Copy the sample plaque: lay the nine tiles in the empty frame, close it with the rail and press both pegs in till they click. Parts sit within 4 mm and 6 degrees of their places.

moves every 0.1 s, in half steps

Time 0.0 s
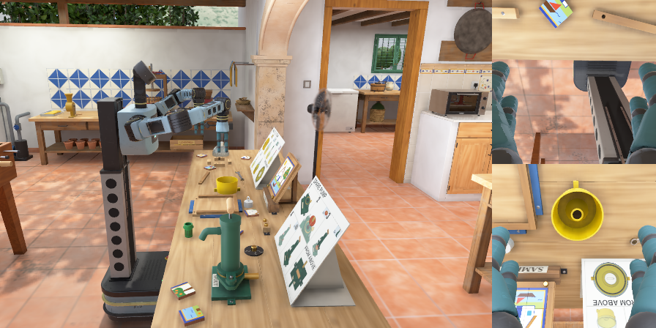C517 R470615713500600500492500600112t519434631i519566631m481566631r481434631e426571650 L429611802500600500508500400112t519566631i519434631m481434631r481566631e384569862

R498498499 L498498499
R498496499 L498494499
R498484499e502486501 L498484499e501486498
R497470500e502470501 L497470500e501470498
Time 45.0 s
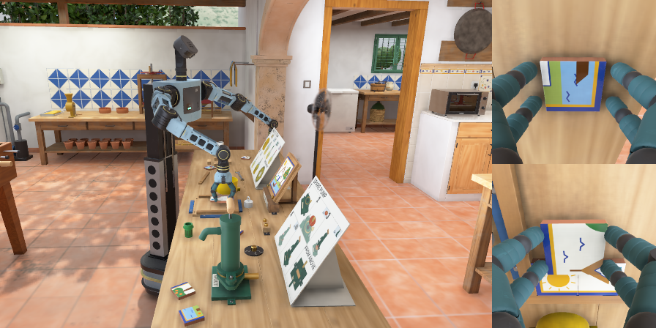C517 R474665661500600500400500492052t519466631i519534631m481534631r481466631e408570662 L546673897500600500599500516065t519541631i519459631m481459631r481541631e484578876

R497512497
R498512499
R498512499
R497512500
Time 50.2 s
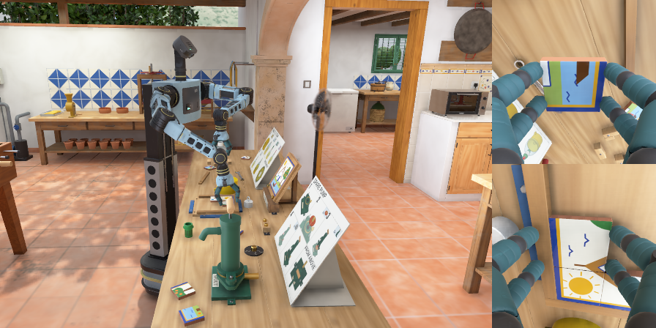C517 R480668662518598502402518492062t519461631i519539632m481539632r481461631e406572662 L464636758501600501406500534052t519533631i519465631m481465631r481534631e499562824

L497498497499504502500
hold
Ri500493499
R503498503500500497500t500497500i500496499m500497499r500497500
R499498502m500498499
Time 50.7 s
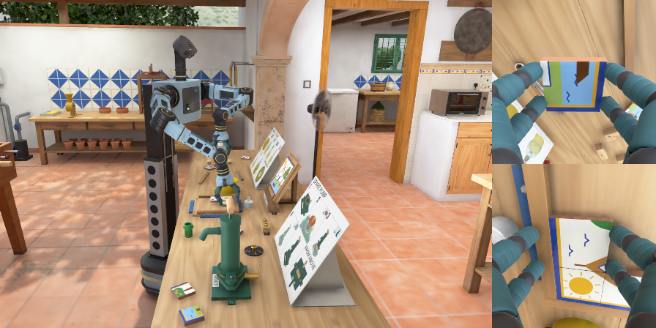C517 R480668662518598502402518492063t519460631i519540631m481540632r481461631e406572662 L464636758500600500406500535052t519533631i519465631m481465631r481534631e499562824

R493494502t500498500
R492484501i500497500m500498500
R493470502m500499500
R495446506i500499500m500501500
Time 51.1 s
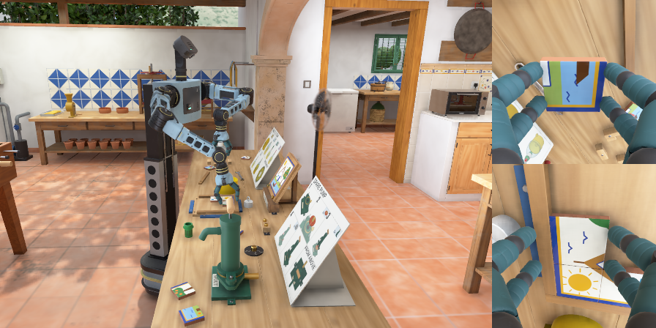C517 R480666662519598502402519492063t519458631i519538631m481538631r481459631e404571662 L465636758500600500406500535052t519533631i519465631m481465631r481534631e499562824

R500424513i500503500m500503500
R507402532500496503500i500504500e489460491
R517390557499492507500e502462494
R529394586499488510500e524470500
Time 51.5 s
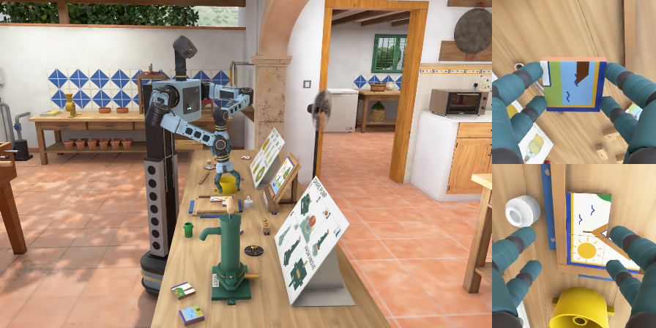C517 R481650667518598502402518490066t519458631i519540631m481541631r481459631e401565660 L464636758500600500406500535052t519533631i519465631m481465631r481534631e499562824

R538406609499488510500m500501500e547482506
R544416624499488510500e566482512
R544420630499488510500
R543422631499486510500
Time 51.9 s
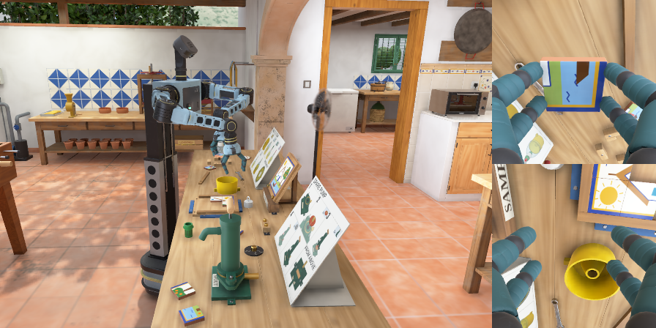C517 R487634687513599502402513483066t519458631i519541631m481541631r481459631e410561662 L464636758500600500406500535052t519533631i519465631m481465631r481534631e499562824

R543422631498486509500 L499498502
R543422631499488507500
R543422631499488507500
R543424631501488508500
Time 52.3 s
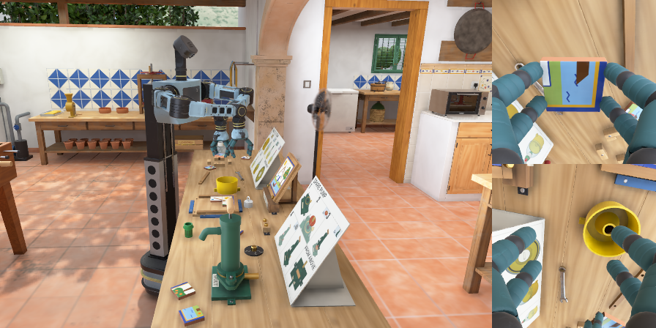C517 R494622707508600502403508476066t519458631i519541631m481541631r481459631e426558669 L464636758500600500406500535052t519533631i519465631m481465631r481534631e498562823

R543424631499486510500e599466575 Le500500500
R541426627498488509500
R539430620498488506500
R532440601499490504500
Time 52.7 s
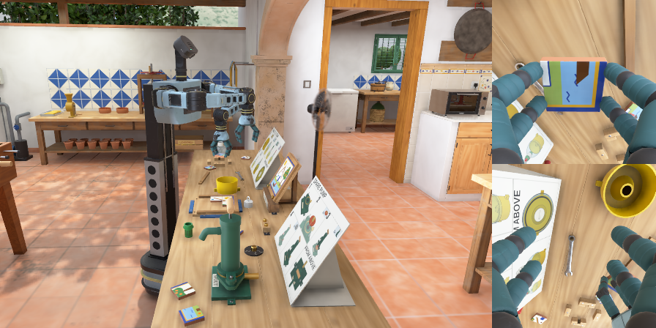C517 R502607733502600500405502467066t519458631i519541631m481541631r481459631e443552683 L465636758500600500406500535052t519533631i519465631m481465631r481534631e498562823

R524454579500492503500
R512472547
R503488521500498500500
R499496504
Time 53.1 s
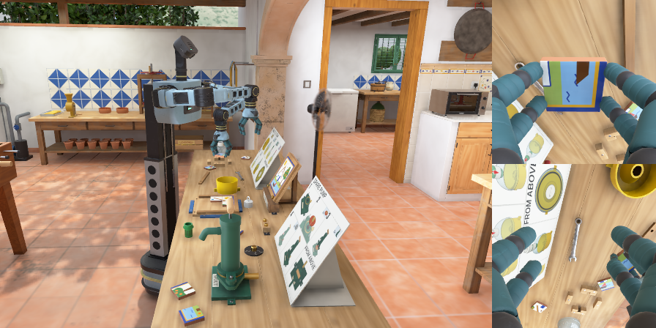C517 R505602743500600500407500464066t519458631i519541631m481541631r481459631e449549692 L465636758500600500406500535052t519533631i519465631m481465631r481534631e498562823

hold
hold
hold
B500501505
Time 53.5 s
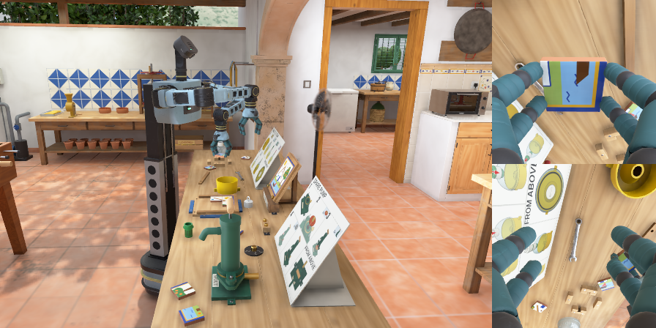C517 R505601743500600500407500464066t519458631i519541631m481541631r481459631e449549692 L464636758500600500406500535052t519533631i519465631m481465631r481534631e498562823

B500504515
B500507526
B501510536
B501512545
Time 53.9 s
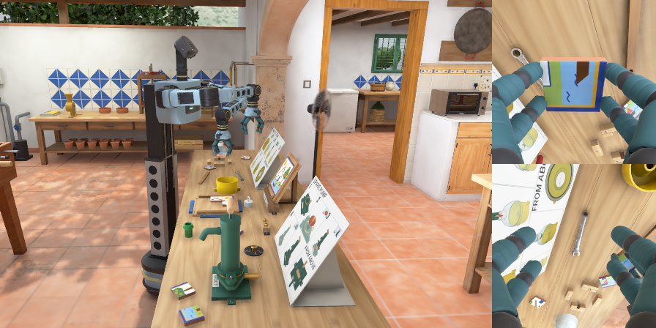C517 R509601754500600500410500457066t519458631i519541631m481541631r481459631e457549698 L467636765500600500404500528052t519533631i519465631m481465631r481534631e497562834

B500514554
B500516561
B500518567
B500519572
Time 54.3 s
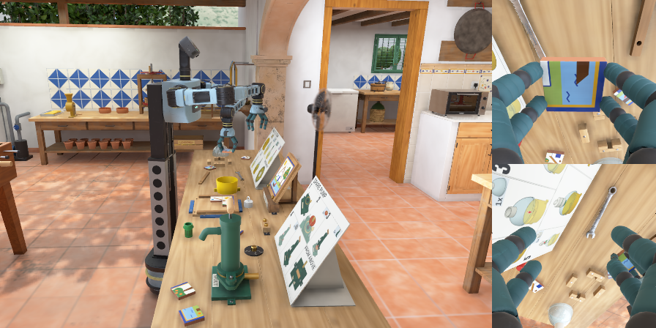C517 R516601782500600500419500441066t519458631i519541631m481541631r481459631e475549718 L473636786500600500401500510052t519533631i519465631m481465631r481534631e489562858

B500520576
B500521578
B500521578
B500521577
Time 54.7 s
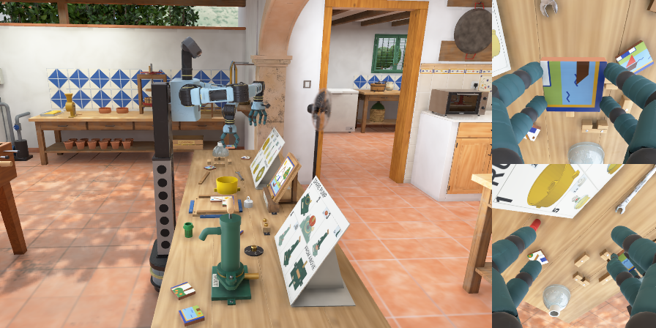C517 R517602815500600500433500426066t519458631i519541631m481541631r481459631e492549747 L474636810500600500401500489052t519533631i519465631m481465631r481534631e473562887

B500520575
B500519571
B500517565
B500515558
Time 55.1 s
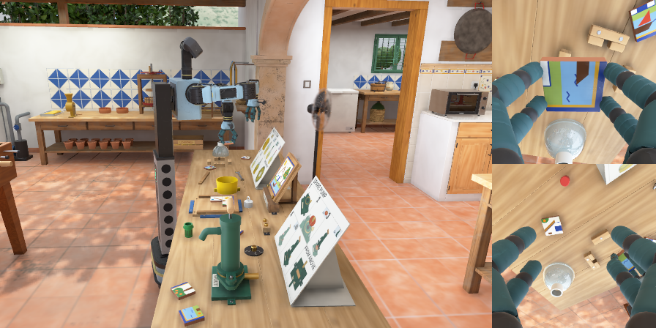C517 R510601854500600500453500412066t519458631i519541631m481541631r481459631e501549777 L469636838500600500406500465052t519533631i519465631m481465631r481534631e452562909

B500513551
B500511543
B500509533
B501506522
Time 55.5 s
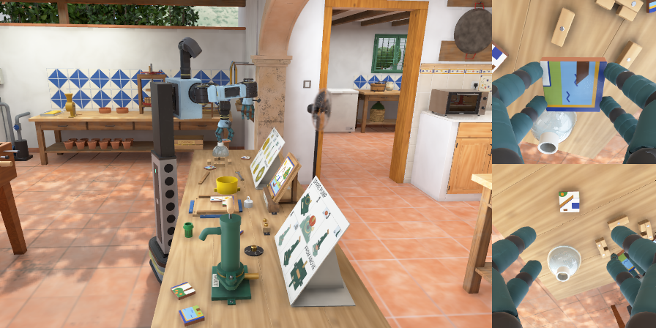C517 R502601873500600500465500406066t519458631i519541631m481541631r481459631e503549796 L464636852500600500412500453052t519533631i519465631m481465631r481534631e437562921

B501503512
hold
hold
hold
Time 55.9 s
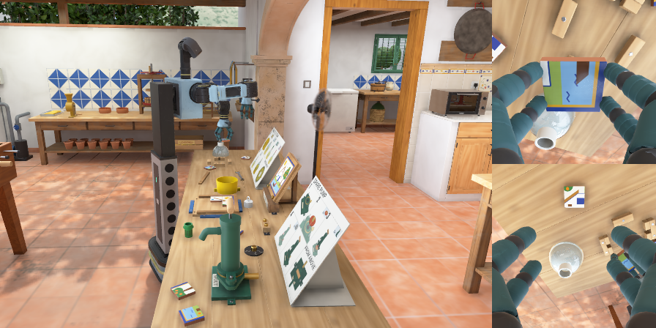C517 R500602876500600500467500405066t519458631i519541631m481541631r481459631e504549800 L463636855500600500413500451052t519533631i519465631m481465631r481534631e435562922

hold
hold
hold
hold
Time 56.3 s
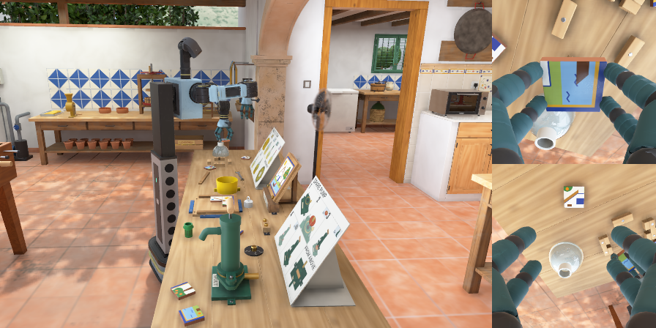C517 R500601876500600500467500405066t519458631i519541631m481541631r481459631e504549799 L463636854500600500413500451052t519533631i519465631m481465631r481534631e435562922

hold
R497526497
R498554499
R498588499
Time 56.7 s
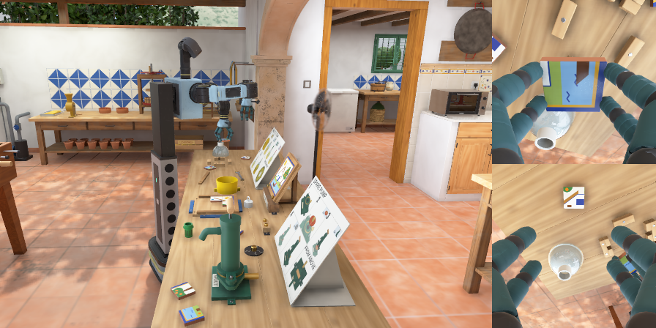C517 R500606876500600500467500405066t519458631i519541631m481541631r481459631e504551799 L463636854500600500413500451052t519533631i519465631m481465631r481534631e435562922

R497610500
R496626499500502500500
R496632499
R496630499
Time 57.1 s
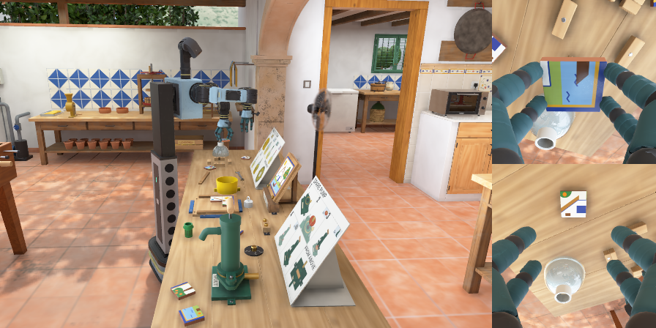C517 R500627876499600499467499406066t519458631i519541631m481541631r481459631e503561801 L463636854500600500413500451052t519533631i519465631m481465631r481534631e435562922

R496620499
R497600497
R496578499
R498546499
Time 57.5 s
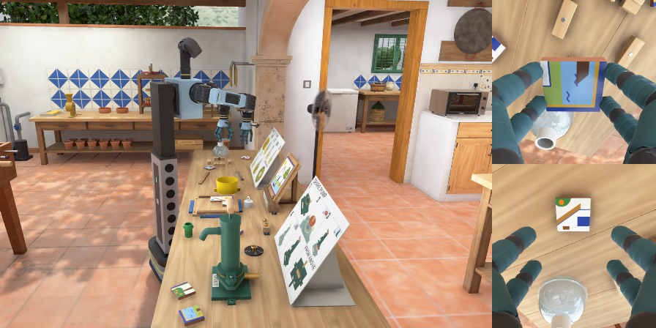C517 R500646876499600499467499406066t519458631i519541631m481541631r481459631e501570803 L463636854500600500413500451052t519533631i519465631m481465631r481534631e435562922

R498520499
hold
hold
hold
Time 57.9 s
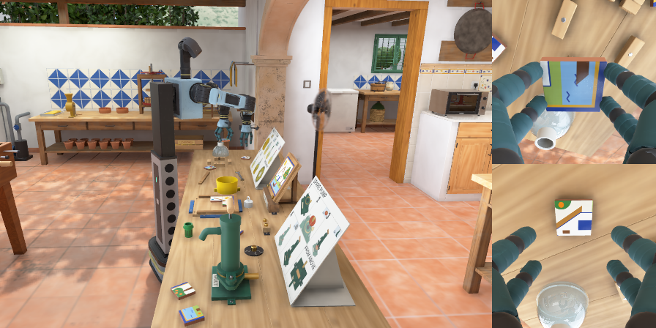C517 R500649876500600500467500406066t519458631i519541631m481541631r481459631e501571803 L463636854500600500413500451052t519533631i519465631m481465631r481534631e435562922

R498522499t500501500i500499500m500499500r500501500
R498546499
R498568499
R497576500
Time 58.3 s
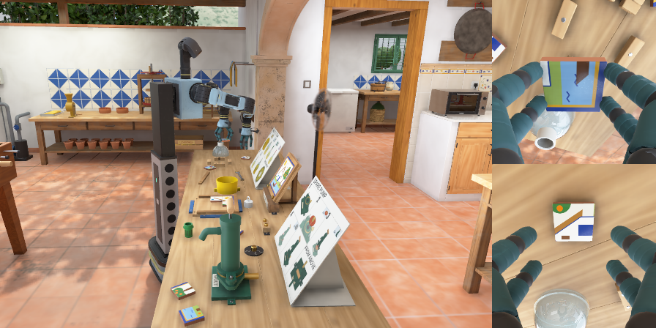C517 R500656876499600499467499406065t519459631i519541631m481541631r481459631e499575804 L463636854500600500413500451052t519533631i519465631m481465631r481534631e435562922

R498578499
R497576497
R498562499
R498546499
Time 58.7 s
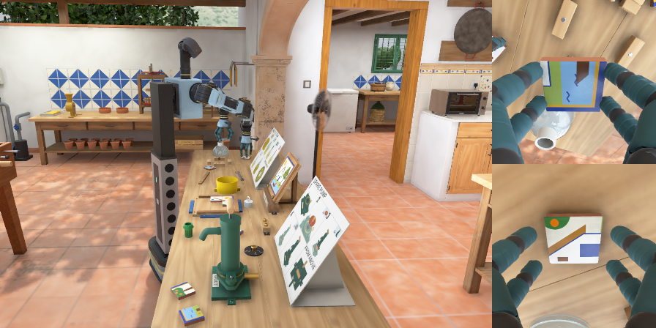C517 R500669876499600499467499406065t519459631i519540631m481541631r481459631e495582807 L463636854500600500413500451052t519533631i519465631m481465631r481534631e435562922

R498524499
hold
hold
hold
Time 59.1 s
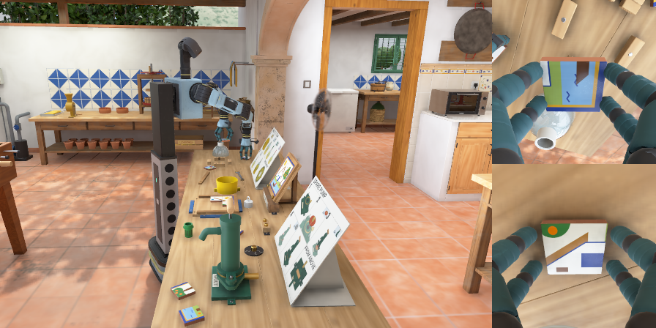C517 R500673876500600500467500406065t519459631i519540631m481541631r481459631e494583808 L463636854500600500413500451052t519533631i519465631m481465631r481534631e435562922

R498500499501500498500t500505500i500495500m500495500r500505500
R497502497
Rt500505500i500495500m500495500r500505500
Rt500505500i500495500m500495500r500505500
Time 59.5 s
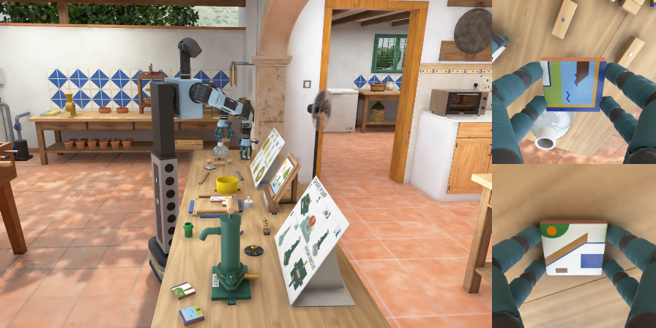C517 R500673876500600500467500406055t519464631i519536631m481536631r481464631e494583807 L463636854500600500413500451052t519533631i519465631m481465631r481534631e435562922

R498498499t500505500i500495500m500495500r500505500
Rt500501500i500499500m500499500r500501500
Rt500504499i500493499m500493499r500507499
Rt500508499i500486498m500486498r500513498
R498490499t500512498i500481497m500481497r500518497
R498480499m500482497
R498456499i500483497m500483497
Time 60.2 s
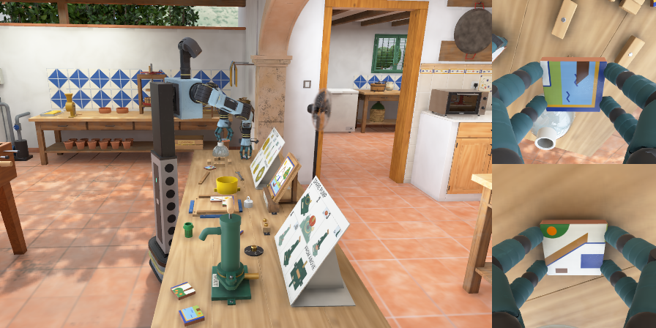C517 R500672876500600500466500406052t519466631i519534631m481534631r481466631e494583807 L463636854500600500413500451052t519533631i519465631m481465631r481534631e435562922

R497436500500502500500
R498416499500516500500
R498404499500532500500
R498384499500552500500
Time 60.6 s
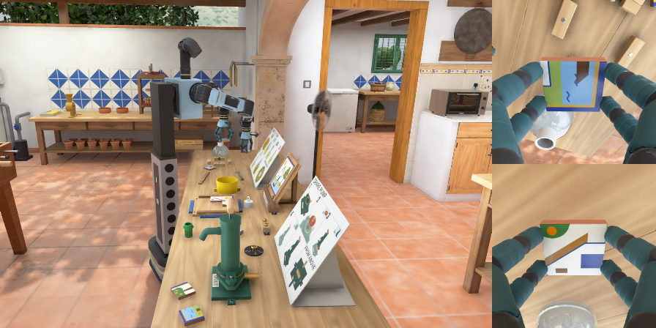C517 R500658876501600501458501409052t519466631i519534631m481534631r481466631e499576804 L463636854500600500413500451052t519533631i519465631m481465631r481534631e435562922

R496370499499566502500
R497362500499572502500
R497368500499570502500
R498388499499560502500
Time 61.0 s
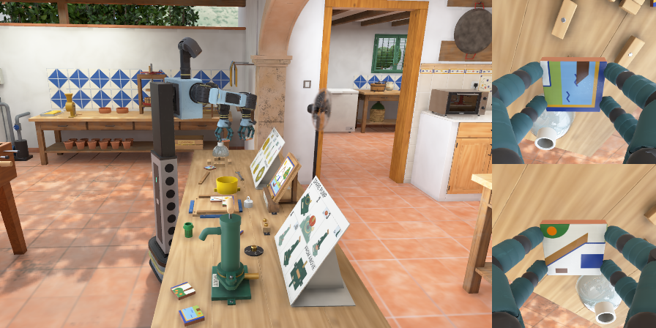C517 R500635876501600501425501433052t519466631i519534631m481534631r481466631e503566800 L463636854500600500413500451052t519533631i519465631m481465631r481534631e435562922

R497414500499548502500e506456500
R497448500499530502500e502474504
R497474500e500484503
Re499498504
